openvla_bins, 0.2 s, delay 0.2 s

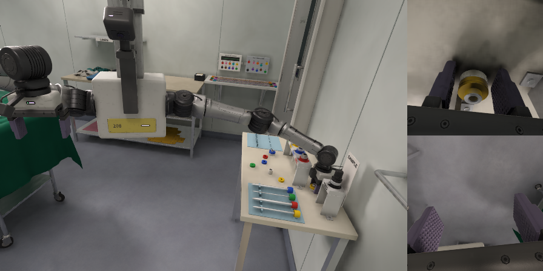R -414 -10 604, -7 90 43, -98 2 -20, 94. L 526 243 1084, -7 90 43, -16 42 -90, 50. Base. Camera 1464, 7 -90 -43

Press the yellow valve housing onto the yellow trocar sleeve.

128 128 128 128 128 128 255 128 128 128 128 128 128 26 128 128 128
